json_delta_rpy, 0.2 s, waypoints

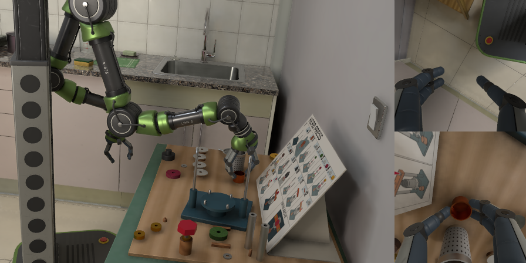R 557 -403 862, -2 0 -100, -100 0 2, 32, tips 0 -25 145, 12 24 147, -12 24 147. L 232 228 641, 25 1 -97, -97 -5 -25, 59, tips 0 39 145, 12 -37 146, -12 -37 146. Base. Camera 5 -1633 1500, 28 89 -35, 96 -27 9

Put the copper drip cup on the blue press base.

{"right": {"position": {"x": -7.5, "y": -8.3, "z": 15.0}, "rotation": {"roll": 0.3, "pitch": 0.3, "yaw": 0.5}, "grip": 0.14, "thumb": {"thumb_x": 0.0, "thumb_y": 9.9, "thumb_z": -2.6}, "index": {"index_x": 0.0, "index_y": -8.8, "index_z": -2.0}, "middle": {"middle_x": 0.0, "middle_y": -8.8, "middle_z": -2.0}}, "left": {"position": {"x": -0.1, "y": 0.3, "z": -0.3}, "rotation": {"roll": -0.3, "pitch": 0.3, "yaw": -0.3}, "thumb": {"thumb_x": 0.0, "thumb_y": 0.5, "thumb_z": 0.7}, "index": {"index_x": 0.0, "index_y": -0.4, "index_z": 0.0}, "middle": {"middle_x": 0.0, "middle_y": -0.4, "middle_z": 0.0}}, "base": {"forward": 0.2, "left": -0.1, "turn_left": 0.0}}
